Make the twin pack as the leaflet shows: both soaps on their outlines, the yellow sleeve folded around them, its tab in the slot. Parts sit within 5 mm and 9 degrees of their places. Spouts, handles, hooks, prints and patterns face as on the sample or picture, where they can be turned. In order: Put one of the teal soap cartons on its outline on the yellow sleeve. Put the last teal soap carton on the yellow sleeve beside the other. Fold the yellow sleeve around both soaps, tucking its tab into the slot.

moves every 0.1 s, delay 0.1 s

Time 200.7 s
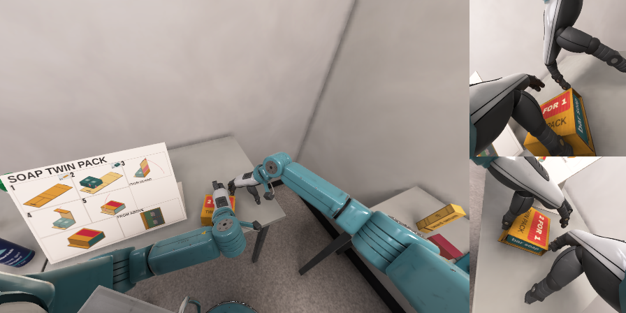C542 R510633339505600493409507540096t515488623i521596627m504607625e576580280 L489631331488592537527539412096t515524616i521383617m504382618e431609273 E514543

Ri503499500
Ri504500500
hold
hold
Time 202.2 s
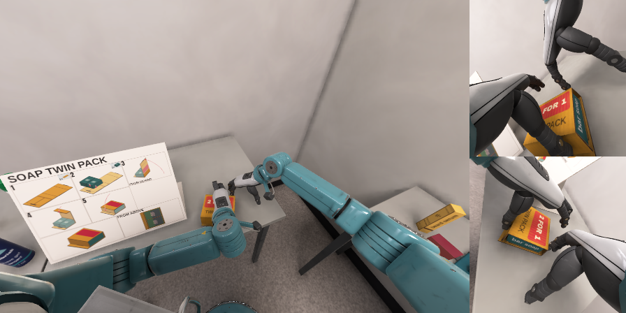C542 R511633339505600493409507540096t515488623i521597626m504607625e576580280 L489631331488592537527539412096t515524616i521383617m504382618e431609273 E514543

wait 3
Ri503499500
Lt504496503
hold
Ri502497501
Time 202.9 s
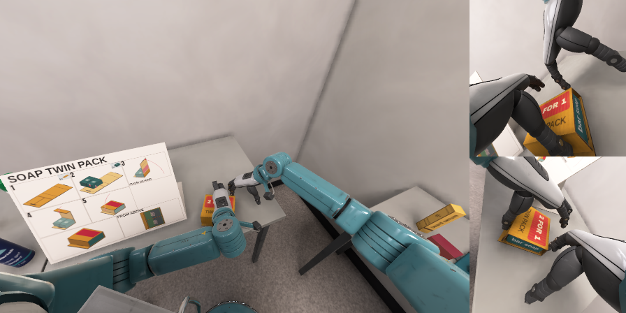C542 R511633339505600493409507541096t515488623i521596626m504607625e576580280 L489631331488592537527539412096t515524616i521383617m504382618e431609273 E514543

Ri502496501 Lt503495502
Ri502497501 Lt502494502
hold
Ri503498500 Lt504494502
Ri503499500
hold
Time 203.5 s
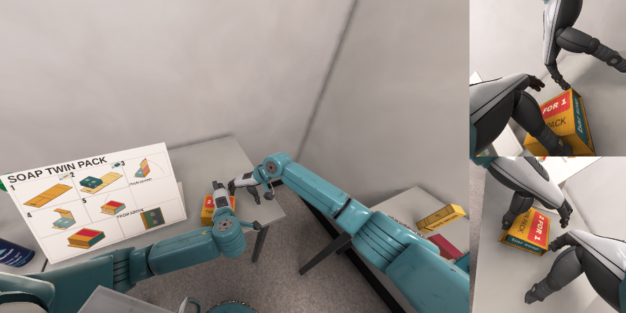C542 R510633339505600493409507540096t515488623i521596626m504607625e576580280 L489631331488592537527539412096t515524616i521383617m504382618e431609273 E514543

Ri502497501
hold
hold
Ri503499500
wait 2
Ri503497501
hold
Lt504496503
Ri503498500
Ri503499500
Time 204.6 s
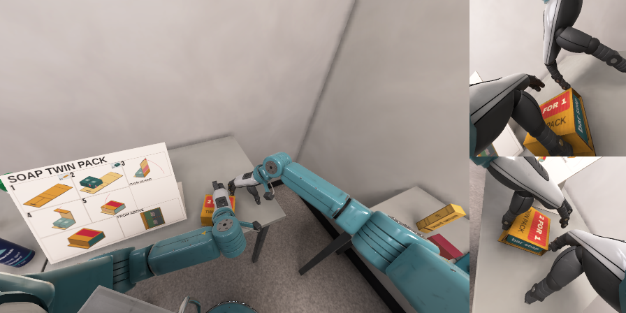C542 R510633339505600493409507540096t515488623i521596627m504607625e576580280 L489631331488592537527539412096t515524616i521383617m504382618e431609273 E514543

Lt503495502
Lt504494502
Lt502494502
Lt504494502
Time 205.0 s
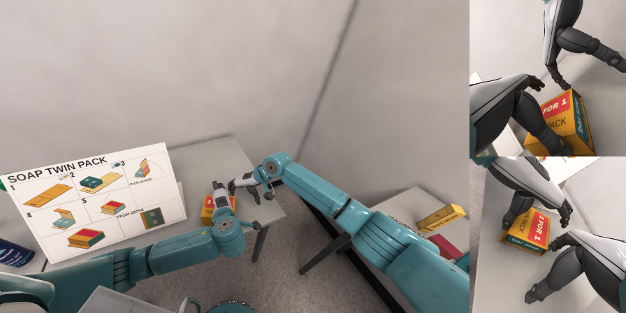C542 R510633339505600493409507540096t515488623i521596626m504607625e576580280 L489631331488592537527539412096t515524616i521383617m504382618e431609273 E514543

hold
Ri503498501
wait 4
Ri503499500
hold
Ri504500500
hold
Ri503499500 Lt504496503
Ri503499500
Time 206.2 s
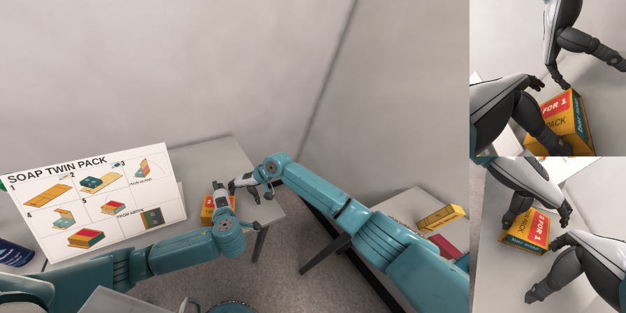C542 R511633339505600493409507540096t515488623i521597626m504607625e576580280 L489631331488592537527538412096t515523616i521383617m504382618e431609273 E514543

hold
Ri503497501 Lt503495502
hold
Lt502494502
Ri503498500 Lt504494502
Ri503499500
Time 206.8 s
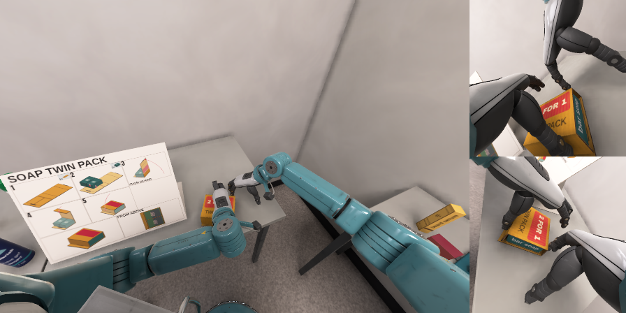C542 R510633339505600493409507540096t515488623i521596627m504607625e576580280 L489631331488592537527539412096t515524616i521383617m504382618e431609273 E514543

hold
Ri503497501
hold
hold
Ri503498500
hold
hold
Ri502496501
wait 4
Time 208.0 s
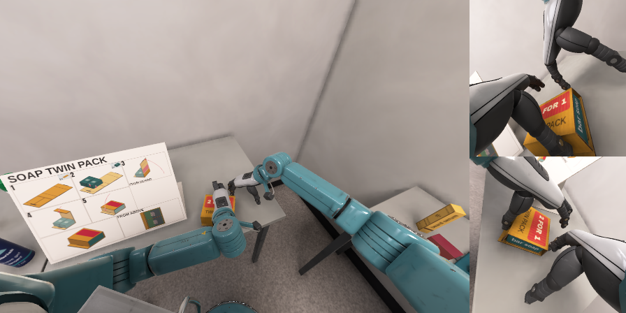C542 R510633339505600493409507540096t515488623i521595626m504607625e576580280 L489631331488592537527538412096t515523616i521383617m504382618e431609273 E514543

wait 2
R499502498498499500500 Lt504496503
R499503498497499500500 L500498502
R499504498496499500500
R499505498495499500500 L500498502t503494503
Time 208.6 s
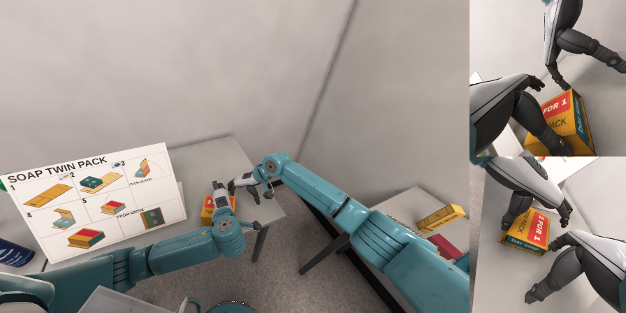C542 R510634339505600491409508540096t515488623i521595627m504607625e575580280 L489631331488592537527539412096t515525617i521383617m504382618e431609273 E514543

R499506499494498500500 Lt504494502
R499508499493498500500 Lt503493502
R499508498493499499500
R499508497494499499500i503498501
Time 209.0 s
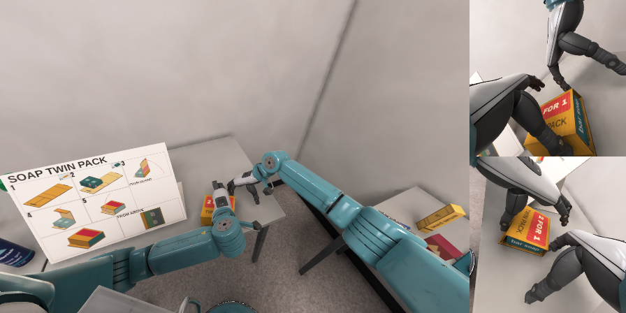C542 R510635340503599484409510539096t515488623i520594627m504607625e571578281 L489631331488592537527539412096t515524616i521383617m504382618e431609273 E514543

R498508496i503498501 Lt504494503
R498509496497498499500i503499500
R498509496i503501500
Ri504501500
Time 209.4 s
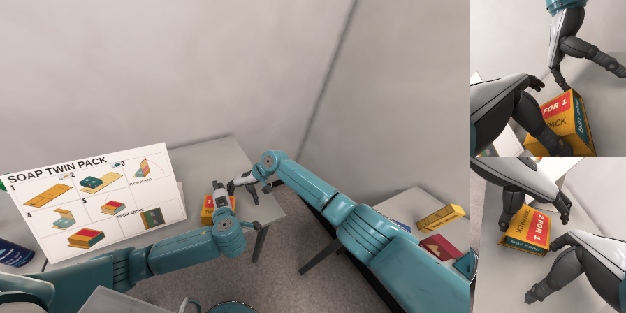C542 R509636340503598480409511539096t515488623i520594627m504607625e568578282 L489631331488592537527539412096t515524616i521383617m504382618e431609273 E514543

R499506495i504501500
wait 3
Ri505500500
hold
hold
Lt504494502
hold
